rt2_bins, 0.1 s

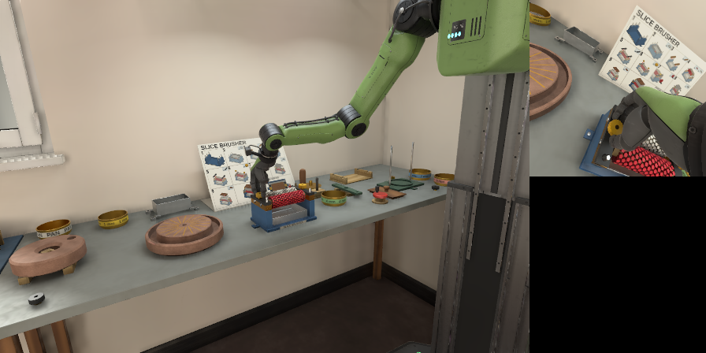R 431 -473 123, 1 10 -100, -5 -99 -10, 28, tips 12 27 125, 24 70 125, 6 71 124, -10 41 57. Base. Camera 829 452 438, -40 -88 -25, -90 42 -5

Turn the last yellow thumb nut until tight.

0 128 128 128 128 128 128 180 129 126 127 128 128 128 128 128 128 128 128 129 128 128 128
